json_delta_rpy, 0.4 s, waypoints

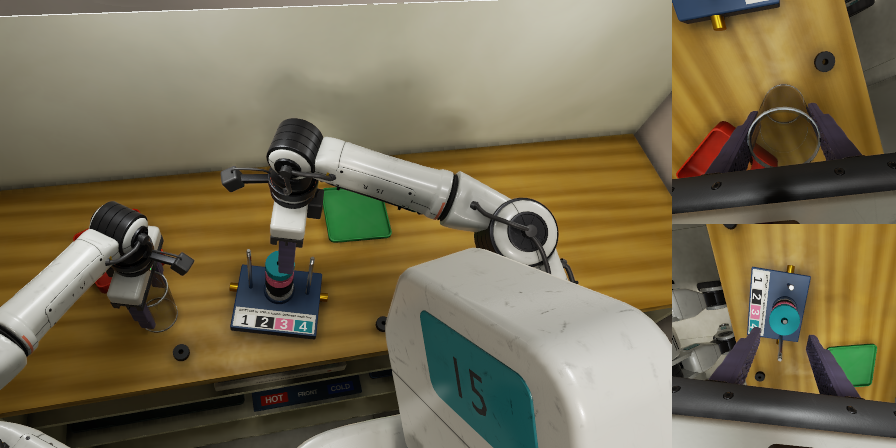R 475 95 197, 0 0 -100, 96 -26 0, 65. L 470 338 61, 0 0 -100, -96 27 0, 69. Camera 43 187 990, 50 -19 -85, -19 -98 11

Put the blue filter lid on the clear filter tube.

{"right": {"position": {"x": -24.7, "y": -154.0, "z": 1.0}, "rotation": {"roll": 0.0, "pitch": 0.0, "yaw": -0.5}, "grip": 0.73}, "left": {"position": {"x": 0.9, "y": -17.7, "z": 120.2}, "rotation": {"roll": 0.1, "pitch": 0.0, "yaw": 0.0}, "grip": 0.51}}
